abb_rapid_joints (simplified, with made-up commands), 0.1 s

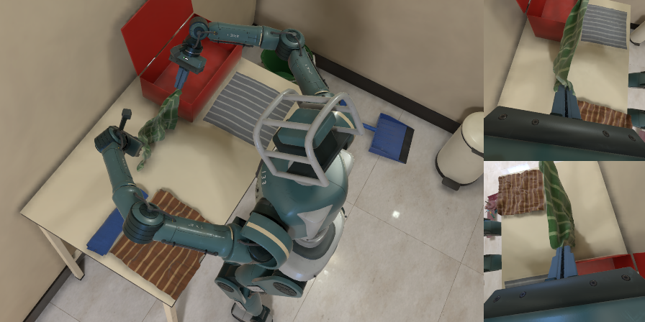R joints 92 43 -84 73 -62 79 -63, 562 -179 260, 3 56 -83, 100 2 5, 3. L joints 117 28 -126 78 -31 54 -66, 556 80 263, 5 -55 -83, -100 0 -6, 2. Torso joints 412. Base. Camera -72 705 1758, 18 -44 -88, -86 -50 7
T_ROB_R: MoveAbsJ [91.5,43.3,-83.9,73.5,-62.5,78.7,-62.9], v10, fine, tool0;
T_ROB_R: g_MoveTo 2.6;
T_ROB_L: MoveAbsJ [117.4,28.1,-126.5,78.0,-31.2,54.1,-66.3], v10, fine, tool0;
T_ROB_L: g_MoveTo 1.9;
Set_torso [411.6];
Set_base [0.0,0.0,0.0];

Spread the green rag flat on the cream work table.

T_ROB_R: MoveAbsJ [90.0,47.3,-84.8,81.3,-64.8,75.0,-60.7], v400, fine, tool0;
T_ROB_R: g_MoveTo 5.2;
T_ROB_L: MoveAbsJ [117.4,30.4,-126.9,85.1,-36.2,49.5,-62.7], v300, fine, tool0;
T_ROB_L: g_MoveTo 0.0;
Set_base [0.0,0.2,0.0];
